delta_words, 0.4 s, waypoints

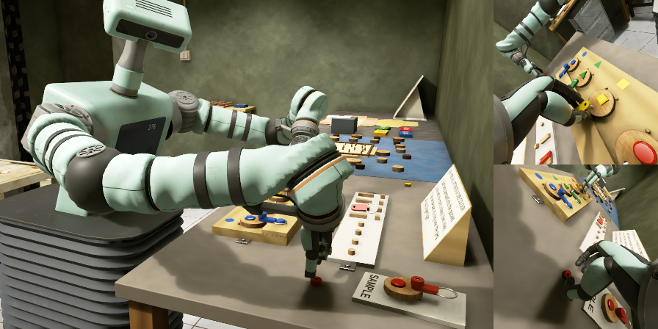R 104 295 569, 0 100 0, 38 0 92, 15, tips 14 20 91, 14 58 92, 5 36 62. L 106 266 918, 0 100 0, 34 0 94, 11, tips 13 -27 104, 21 -50 106, 6 -51 105. Base. Camera 1118, 0 23 97, 100 -1 0

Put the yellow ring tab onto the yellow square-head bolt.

R open 1t500500500i500500500m500500500 L left 1 down 2 near 2 ccw 1 close 11t501491497i499506498m500504498 B500500500
